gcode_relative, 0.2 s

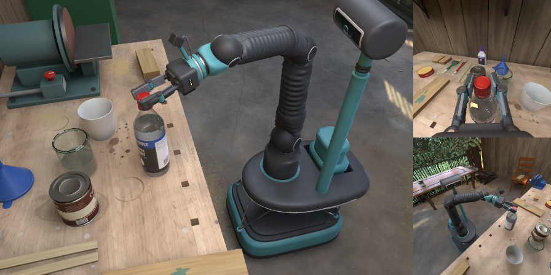R 604 276 1124, 93 31 -20, 31 -95 1, 32. Camera 609 935 1609, -16 -70 -69, -97 24 -1

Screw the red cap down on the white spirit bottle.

G91 G1 X0.3 Y-0.8 Z-0.1 A-0.1 B0.1 C-8.1 S23.2
